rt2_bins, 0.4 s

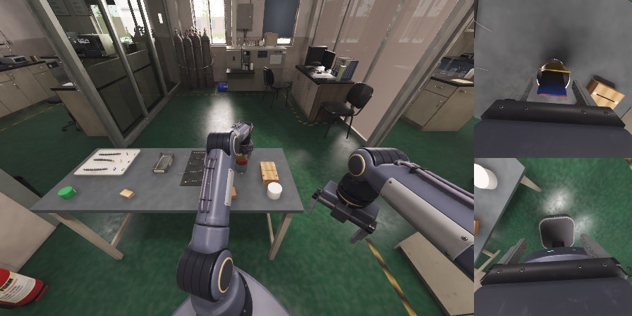R 376 30 290, 0 0 -100, 0 -100 0, 110. L 560 551 97, 4 11 -99, 90 -43 -1, 80. Camera 33 62 722, 53 54 -65, 71 -71 0

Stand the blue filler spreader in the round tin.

0 128 128 128 128 128 128 0 115 118 180 128 128 128 70
